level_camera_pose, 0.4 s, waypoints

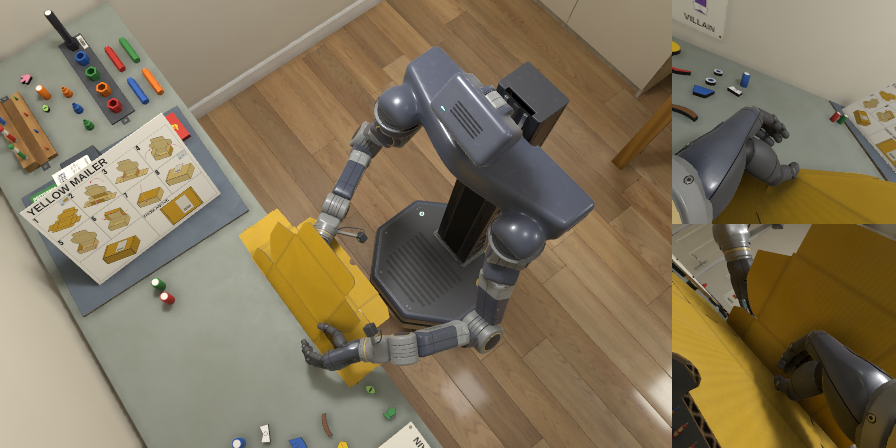R -162 1469 357, -44 56 -70, -7 -80 -59, 10, tips 15 35 124, 21 61 125, 4 60 125, -12 61 121, -28 63 109. L -130 1410 214, -67 45 59, 66 2 75, 41, tips 16 -17 124, 21 -73 125, 4 -74 125, -12 -74 122, -28 -76 109. Base. Camera 2372, -5 94 34, 100 5 0
R459867339456556430493420441010t500500500i500500500m500500500r500500500l500500500 L467853303433545559566502575041t500500500i500500500m500500500r500500500l500500500 B500500500

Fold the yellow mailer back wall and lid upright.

R459870339457557431492421439005t501502499i500498500m500499499 L462857295438556555569505572003t501472494i500516497m500509498r500505500l500505500
